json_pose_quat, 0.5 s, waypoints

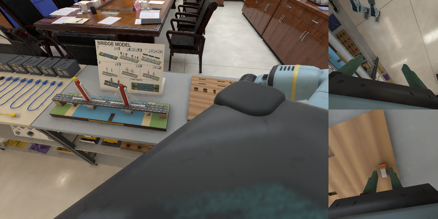R 233 -552 850, 0 0 -100, -60 80 0, 32. L 358 304 1180, 0 0 -100, 0 100 0, 110. Base. Head -38 51. Camera 123 -47 1394, 50 -39 -78, -61 -79 0
{"right": {"position": [0.233, -0.552, 0.850], "rotation": [0.001, -0.319, 0.948, 0.000], "gripper": 0.032}, "left": {"position": [0.358, 0.304, 1.180], "rotation": [0.000, -0.001, 1.000, 0.001], "gripper": 0.110}, "base": [0.000, 0.000, 0.000], "head": [-0.661, 0.891]}

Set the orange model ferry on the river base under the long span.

{"right": {"position": [0.233, -0.552, 0.845]}}
